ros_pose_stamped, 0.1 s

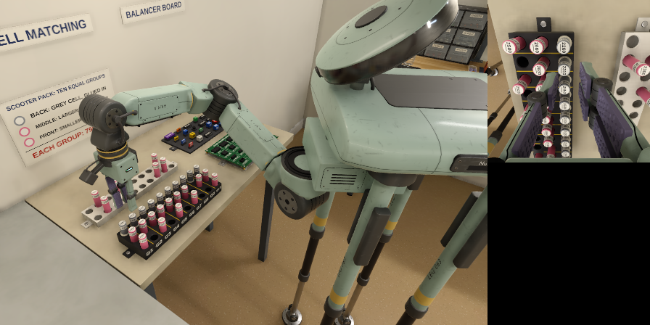R 673 53 115, -1 1 -100, 84 -54 -1, 25. Base. Camera 390 609 668, -1 -80 -60, -100 -2 4
pose: {position: {x: 0.6728, y: 0.0531, z: 0.1152}, orientation: {x: -0.876, y: -0.482, z: 0.001, w: 0.004}}
gripper: {position: 0.0250}
base: {forward: 0.0000, left: 0.0000, turn_left: 0.000}

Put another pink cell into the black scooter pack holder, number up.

pose: {position: {x: 0.7159, y: 0.0264, z: 0.1134}, orientation: {x: -0.876, y: -0.482, z: 0.001, w: 0.002}}
gripper: {position: 0.0273}
